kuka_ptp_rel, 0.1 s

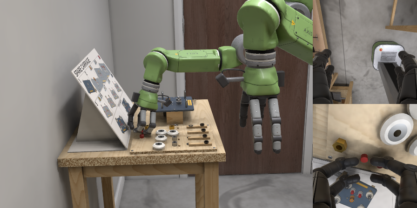R joints -6 26 18 50 161 88 45, 679 -111 838, 31 14 -94, -41 91 0, 18, tips 19 -17 131, 18 17 131, -18 17 131, -18 -17 131. L joints 29 -38 95 60 72 -161 133, 386 364 1009, 0 0 -100, 0 -100 0, 126, tips 18 74 147, 18 -74 147, -18 -74 147, -18 74 147. Torso joints 759. Base. Camera 584 1164 1336, 2 -95 -30, -100 -1 -5

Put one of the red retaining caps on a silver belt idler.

R: PTP_REL {A1 0.06, A2 0.05, A3 -0.16, A4 -0.11, A5 0.13, A6 -0.27, A7 0.02}
R: GRIP(18.3)
